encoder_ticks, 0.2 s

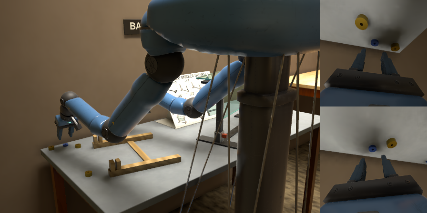R joints -12 40 67 9 -79 -18, 742 -41 61, 44 25 -86, -50 87 0, 44. L joints 8 38 71 4 -80 -8, 752 297 59, 50 0 -87, 0 100 0, 44. Torso joints 500. Base. Camera -566 740 532, 76 -60 -25, -62 -78 -2
1913,2507,2815,2151,1150,1848,44,2142,2485,2853,2095,1143,1959,44,500,0,0,2048

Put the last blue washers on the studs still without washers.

1911,2509,2780,2151,1182,1844,44,2141,2487,2819,2096,1175,1957,44,500,0,0,2048
